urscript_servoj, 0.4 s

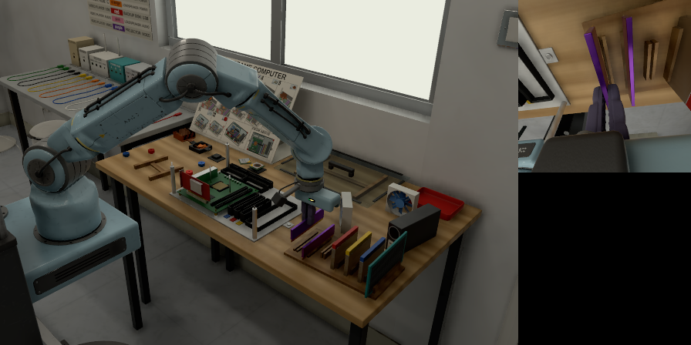R joints 62 51 27 89 -44 54 -40, 462 -412 78, 0 -1 -100, 4 -100 1, 4. Torso joints 475. Base. Camera -375 -1029 742, 65 60 -46, 68 -73 0
servoj([1.0869, 0.8845, 0.4720, 1.5619, -0.7611, 0.9493, -0.7057])
rq_move(239)
set_torso([0.475])
set_base([0.000, 0.000, 0.0000])

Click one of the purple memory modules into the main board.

servoj([1.0773, 0.7088, 0.5406, 1.6770, -0.7301, 1.0290, -0.6683])
rq_move(255)
set_base([0.000, 0.000, -0.0001])
